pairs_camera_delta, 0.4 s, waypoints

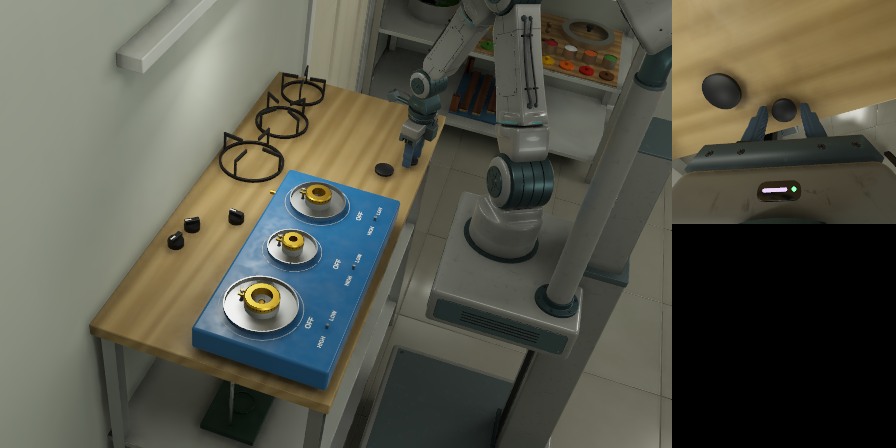R 192 -168 2079, -12 74 66, 52 -52 68, 47. Base. Camera 1246, 11 -74 -66

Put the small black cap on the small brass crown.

position x=+0 y=+0 z=+0 rotation rx=+0.1 ry=+0.0 rz=+0.0 grip=-40
